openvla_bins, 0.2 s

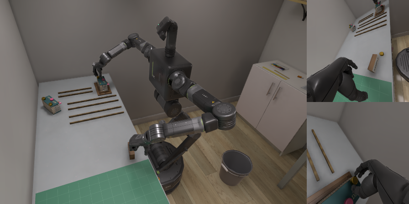R -475 -227 1716, -6 79 61, -77 -42 47, 29, tips 15 25 124, 24 69 125, 6 69 126, -10 41 66, -21 40 58. L -80 253 1054, -6 80 60, 89 32 -33, 52, tips 15 -1 124, 15 -93 125, 6 -44 74, -9 -40 66, -21 -39 60. Base. Camera 1811, 6 -79 -61

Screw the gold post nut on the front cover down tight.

129 128 127 132 67 80 77 128 128 128 128 128 128 128 128 128 128 128 128 128 128 128 128 128 128 128 128 128 139 128 128 128 128 128 128 128 128 128 128 128 128 128 128 128 128 128 128
